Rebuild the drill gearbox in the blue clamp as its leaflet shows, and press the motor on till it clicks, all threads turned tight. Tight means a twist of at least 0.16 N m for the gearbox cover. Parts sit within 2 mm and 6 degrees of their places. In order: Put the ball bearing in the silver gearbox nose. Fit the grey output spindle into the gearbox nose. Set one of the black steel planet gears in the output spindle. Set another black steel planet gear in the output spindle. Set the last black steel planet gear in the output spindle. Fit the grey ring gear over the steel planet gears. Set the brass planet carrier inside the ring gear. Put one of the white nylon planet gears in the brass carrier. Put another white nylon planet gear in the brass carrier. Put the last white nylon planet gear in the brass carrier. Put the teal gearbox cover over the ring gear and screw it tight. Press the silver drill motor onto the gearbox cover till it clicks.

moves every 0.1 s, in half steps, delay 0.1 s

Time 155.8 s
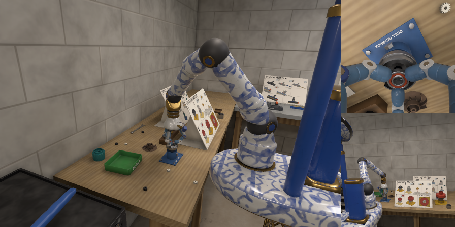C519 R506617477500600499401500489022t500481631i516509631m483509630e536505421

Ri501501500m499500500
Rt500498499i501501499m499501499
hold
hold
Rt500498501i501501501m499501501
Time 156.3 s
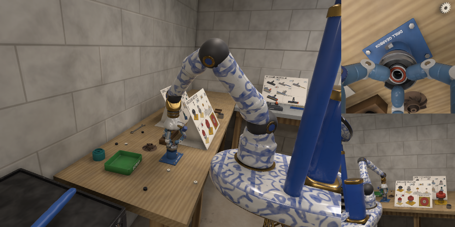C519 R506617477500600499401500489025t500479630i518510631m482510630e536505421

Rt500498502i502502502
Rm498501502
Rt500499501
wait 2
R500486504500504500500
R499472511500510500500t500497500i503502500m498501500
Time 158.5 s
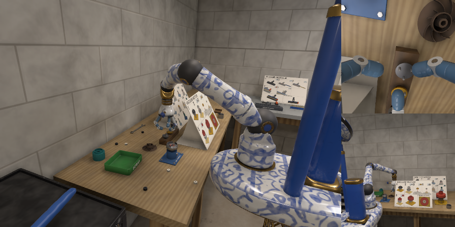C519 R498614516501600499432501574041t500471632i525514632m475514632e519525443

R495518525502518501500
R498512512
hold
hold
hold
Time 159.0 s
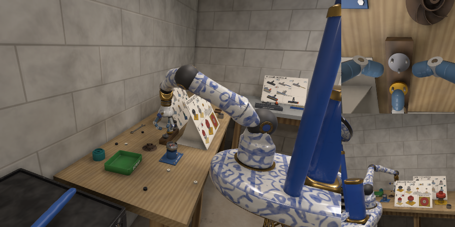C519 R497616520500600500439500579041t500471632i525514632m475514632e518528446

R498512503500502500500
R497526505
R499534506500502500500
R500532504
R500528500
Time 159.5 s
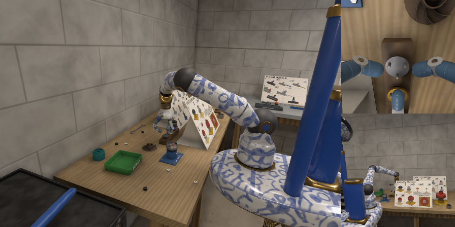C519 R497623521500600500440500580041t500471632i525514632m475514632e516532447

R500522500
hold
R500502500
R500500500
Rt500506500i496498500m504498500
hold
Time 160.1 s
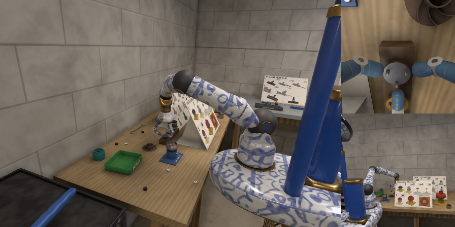C519 R496626521500600500440500580037t500474632i523514633m476514632e516533448

Ri496498500m504498500
Rt500503500i496497500m504498500
Ri496497500m504498500
Rt500498500i500499500m500499500
Rt500502498i495497497m505497497
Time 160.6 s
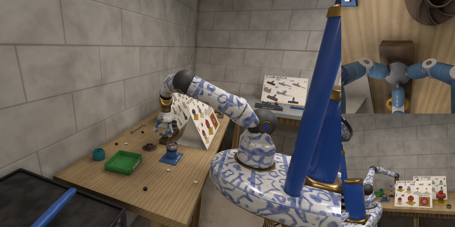C519 R496626521500600500440500580027t500477632i518510632m481511632e516533448

Rt500509495i487493491m513492491
Rt500514491i481489485m519489485
Rt500512493i484491488m516490488
Rm517490488
Rm516491488
Rt500511493i485492489m515491489
Rt500510494i486492490m515491490
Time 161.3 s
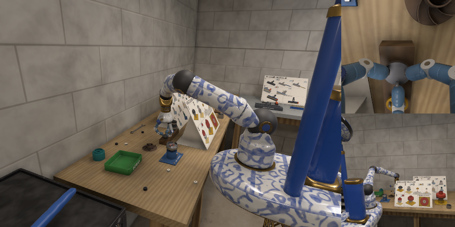C519 R496626521500600500440500580026t500478631i517510631m482511631e516533448

Rm514492490
R500492500t500509495i487492491m513492491
R500480500
R501460498i488493492
R499440497
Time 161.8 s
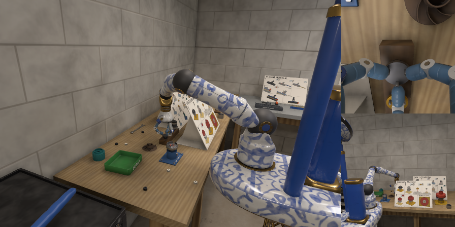C519 R496623521500600500440500580026t500478632i517510631m482510631e516531447

R505432480m512493492
R511432451t500508495i489494493
R516444422
R520460403
R521474397
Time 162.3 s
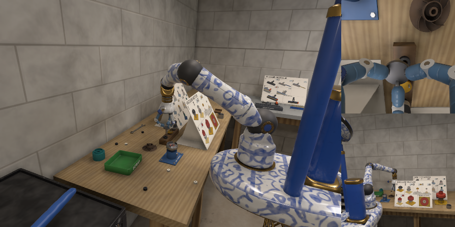C519 R499607509500600500440499580026t500478632i517509631m482510631e522519432

R523482394498498499500e544452414
R521488397i490495493m511493493
R520494408
R517502425
R511506444
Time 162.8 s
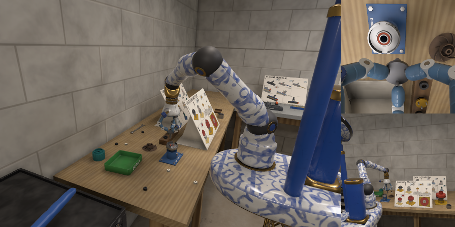C519 R504604484499600500439499579026t500478632i517509631m482510631e533509412

R508506465
R504504484
hold
hold
hold
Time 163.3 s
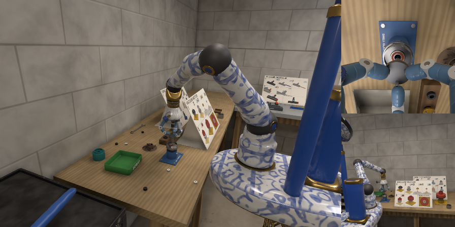C519 R505605477500600500439500579026t500478632i517510631m482510632e535509409

R499500502
R501506503
R501510503
R502510501
R500508500
R500508500
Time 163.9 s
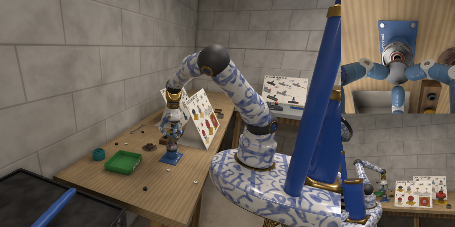C519 R505607478500600500439500579026t500478632i517510631m482510632e533510410

R500506500
R500504500
R500504500
R500504500
R502506501
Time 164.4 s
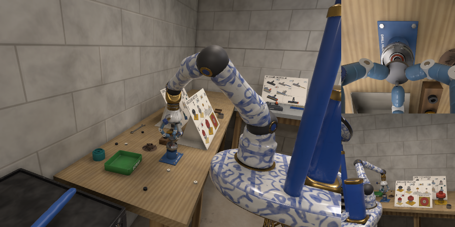C519 R505609478500600500439500579026t500478632i517510631m482510632e533510410

R502508501
R500510500
R500510500i491495494
R500510500
R500510500
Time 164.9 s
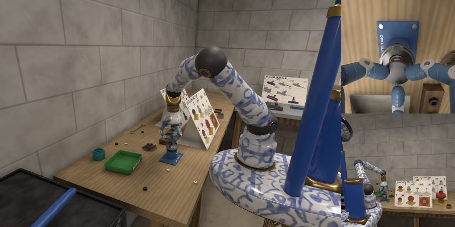C519 R505611478500600500439500579026t500478632i517510631m482510632e531511411

R500510500
R500510500
R500510500
R502510501
R502510501
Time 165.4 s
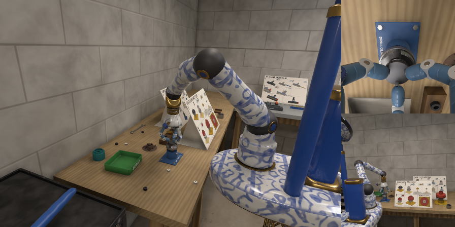C519 R505614478500600500439500579026t500478632i517510631m482510632e530512411

R500510500
R500508500
R500506500
R500504500
hold
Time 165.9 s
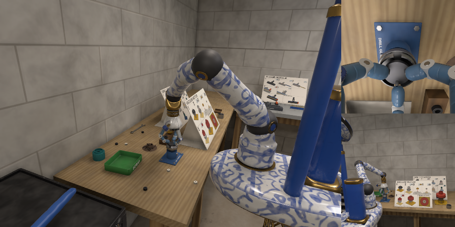C519 R505616478500600499439500579026t500478632i517510631m482510632e529513412

hold
Rt500506496i493496496m508494494
Rt500502499i497498499m503498498
Rt500499500i501500500m499500500
Ri501501500m499501500
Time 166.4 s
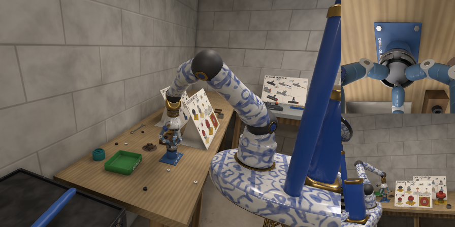C519 R505617478500600500439500579027t500477632i518510631m481511632e529513412

Rt500498500i502501500m498501500
Rt500497500i503502500m497502500
Rt500497500i504502500m497502500
Ri503502501
Rt500499501i503502501m498501501
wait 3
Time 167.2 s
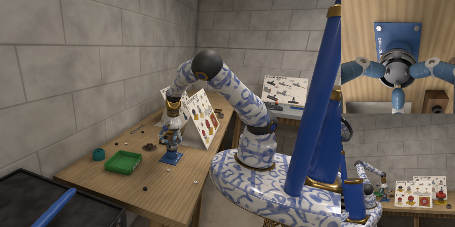C519 R505617478500600500439500579036t500473633i523513632m478513632e529513412

R500484500502500501500
R498470495502498504500t500504500i498499500m502499500
R492470477504490509500t500506500i496498500m504498500
R486482460507482513500
R479494447507476516500t500504500i496498500m504497500
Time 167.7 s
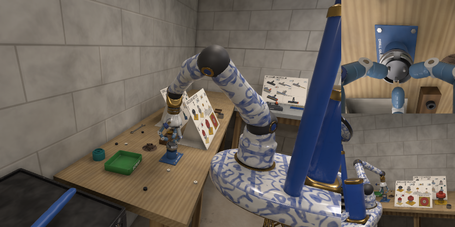C519 R503611472492600503432493573028t500479633i520511632m481511633e536508407

R476502441509472517500t500500499i498499499m502499499
R475506438509470517500t500505497i492495495m508495495
R475510435507468516500t500499500i499500500m501500500
R474512437505466512500t500503498i494497497m506496497
R474514440505466507500t500499502i502501503m498501503
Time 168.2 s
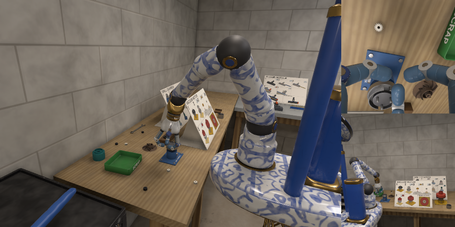C519 R496613457479598506418479553020t500481631i515509630m485509631e547502401

R474514440504464505500t500502499i498498499m502499499
R473516439503464502500t500499502i503501503m497502503
R472516440504464498500m498501501
R472518440501464494500
R473518439501466489500
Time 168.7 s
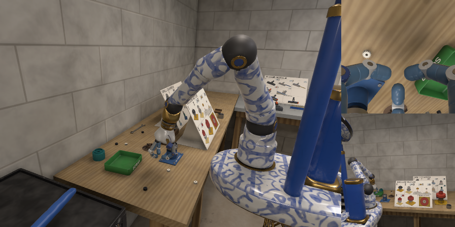C519 R489618441478598502405478523021t500481633i516509633m484509632e548504397

R473518441502468488500
R473520441502468485500
R472520443501470482500
R474520449501474482500
R477520455500478484500
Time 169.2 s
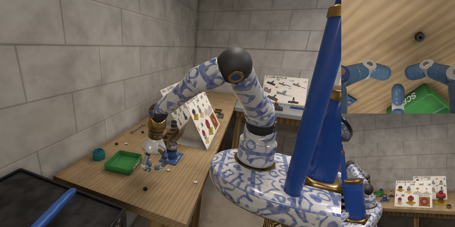C519 R482623426492600500400492496022t500481633i516509633m484509632e542513389

R485518466501484487500
R488516477500490491500
R493510487498494495500
hold
hold
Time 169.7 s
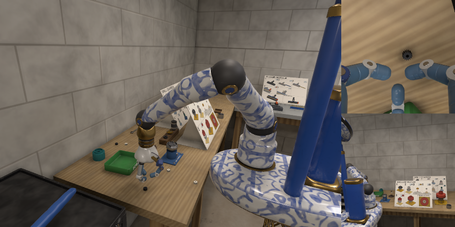C519 R480626420501600500401501486022t500481633i516509633m484509632e538519387

hold
hold
B501505500
B502512500
B502515500
B501509500
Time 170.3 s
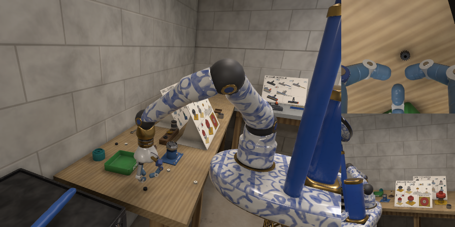C519 R478626418500600500401500487022t500481633i516509633m484509632e536518384

hold
hold
hold
hold
hold
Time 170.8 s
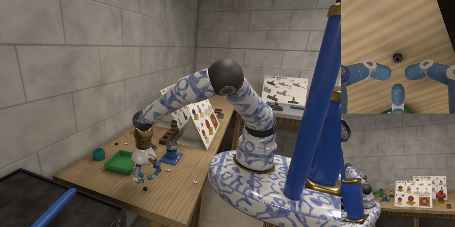C519 R477626416500600500401500487022t500481633i516509633m484509632e536518383

hold
hold
R502514497
R505528496
R506538494
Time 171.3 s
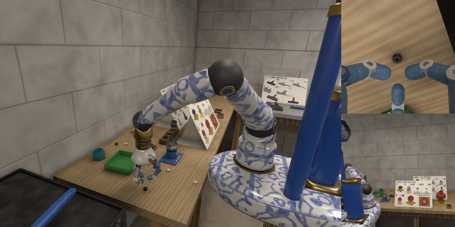C519 R478628416500600500401500487022t500481633i516509633m484509632e535520383

R505538496
R504532498
R500522500
R499512502
R500504500
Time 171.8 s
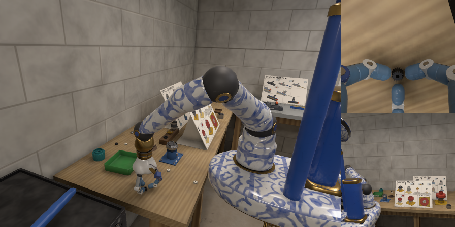C519 R478636415500600500401500487022t500481633i516509633m484509632e532523382

hold
Rt500503500i497499500m502499500
Rt500506500i495498500m504498500
hold
Rt500504500i496498500m504498500
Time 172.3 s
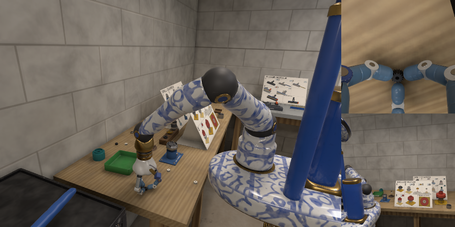C519 R478637415500600500401500487014t500486633i513508633m487508632e533523382

Rt500502498i496498497m503498498
Rt500502498i495497497m504497497
Rt500503498m505497497
hold
Rt500504498i495497497m506497497
Ri494496496m507497496
Rt500505497i493496495m507496495
R500498500m508496495
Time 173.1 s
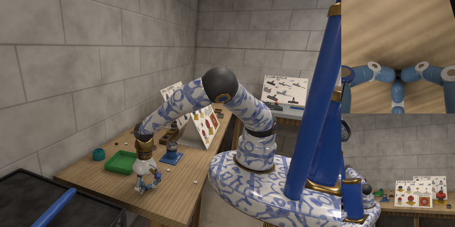C519 R478636415500600500401500487011t500487632i511507632m488507632e533523382

R500488500t500506496i492495494m509495494
R502472504
R507454516
R512442532
R522438551i492495495
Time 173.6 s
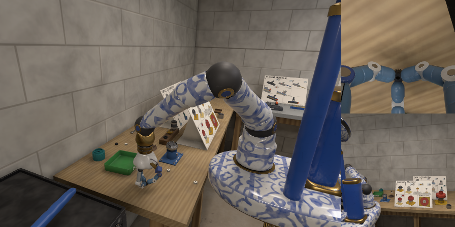C519 R480628418500600500401500487011t500487632i511507632m488507632e536518384

R531440571
R537448585t500506497
R540458592m508496495
R540464596t500505497i493496495
R542470597m507496495
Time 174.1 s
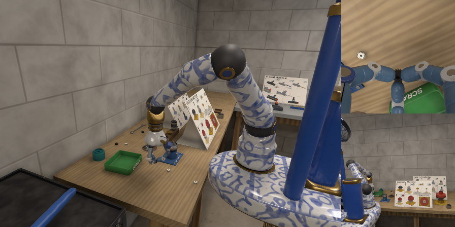C519 R489615440500600499401499486011t500487633i511507633m488507632e539507394

R543474598i494496496
R542478600t500504497m506497496
R542482600i495497496
R542486597
R538490591i495497497
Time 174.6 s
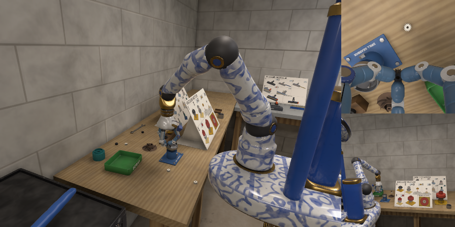C519 R501609466500600499401500486011t500487633i511507633m488507632e537503409

R534494579
R526498560
R519502543
R510502524
hold
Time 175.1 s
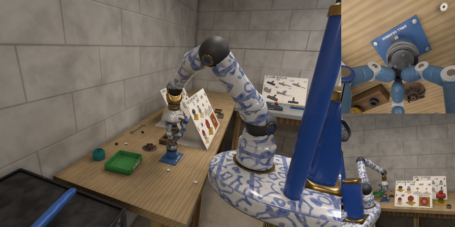C519 R507609481500600500401500487011t500487633i511507633m488507632e535503418

hold
hold
hold
hold
R501504498
R503510499
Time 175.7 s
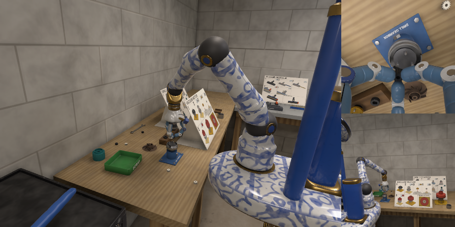C519 R507609481500600500401500487011t500487633i511507633m488507632e534503418

R503512499
R503510499497500501500
R501510498
R500510500
R500510500
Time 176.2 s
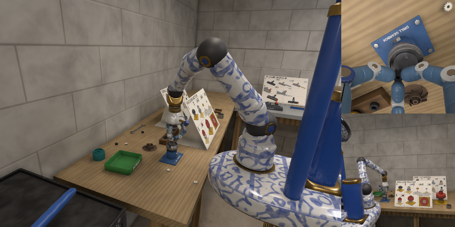C519 R507613480500600499401500487011t500487633i511507633m488507632e533504419

R500506500
R500504500
R500504500
R500504500
R500504500
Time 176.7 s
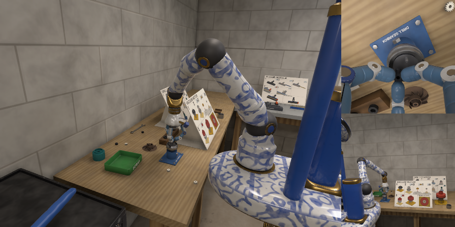C519 R507614480500600499401500486011t500487633i511507633m488507632e532505419

R500504500
R500506500
R500506500
hold
hold
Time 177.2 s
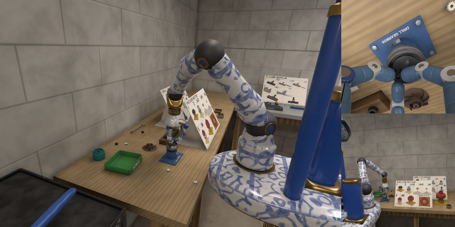C519 R507615480500600499401500487011t500487633i511507633m488507632e532506419

R500500500
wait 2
Rt500502499i498498498m503498498
Rt500500499i499500500m501500500
Rt500499500i501501500m499501500
Rt500498500i502501500m498501500
Rt500497500i503502500m497501500
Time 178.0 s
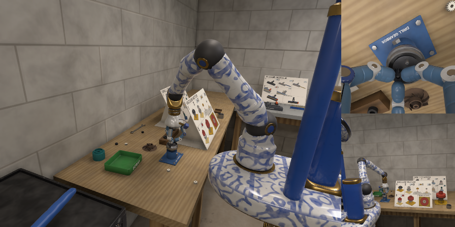C519 R507615480500600499401500486012t500486632i512507633m487507632e532506419

Rt500496500i504502500m497501500
hold
Ri501501500m499501500
hold
hold
R497484505503500502500
